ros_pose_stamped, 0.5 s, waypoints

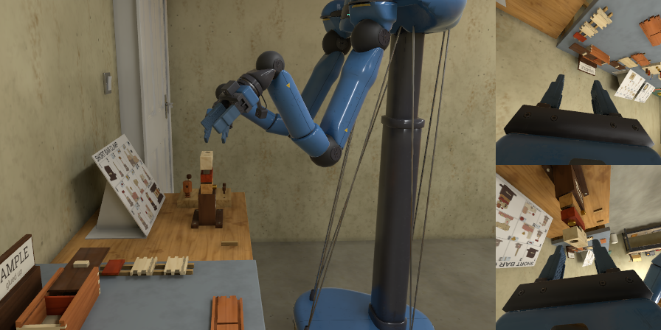R 555 15 274, 16 74 -66, -98 21 -1, 52. L 543 484 387, 66 39 -64, -50 87 1, 52. Base. Camera 499 1584 540, -4 -97 -23, -100 4 0
right_pose: {position: {x: 0.5552, y: 0.0151, z: 0.2740}, orientation: {x: -0.574, y: 0.707, z: 0.258, w: 0.324}}
right_gripper: {position: 0.0518}
left_pose: {position: {x: 0.5427, y: 0.4836, z: 0.3866}, orientation: {x: -0.232, y: 0.876, z: 0.112, w: 0.409}}
left_gripper: {position: 0.0518}
base: {forward: 0.0000, left: 0.0000, turn_left: 0.000}

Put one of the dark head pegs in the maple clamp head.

right_pose: {position: {x: 0.5217, y: -0.1117, z: 0.1354}, orientation: {x: -0.476, y: 0.783, z: 0.209, w: 0.342}}
right_gripper: {position: 0.0278}
left_pose: {position: {x: 0.5428, y: 0.4838, z: 0.3865}, orientation: {x: -0.233, y: 0.875, z: 0.112, w: 0.409}}
base: {forward: -0.0001, left: -0.0001, turn_left: 0.000}
